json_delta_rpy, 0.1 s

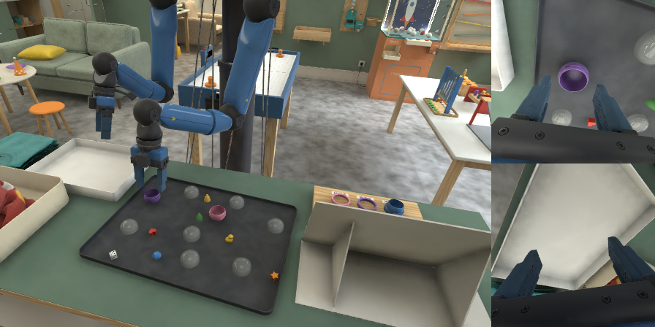R 478 -145 134, 31 5 -95, 40 90 18, 94. L 529 132 62, 16 6 -98, -34 94 0, 60. Base. Camera 994 745 625, -71 -44 -55, -55 84 4

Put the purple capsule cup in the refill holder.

{"left": {"position": {"x": 0.6, "y": 0.2, "z": -8.3}}}
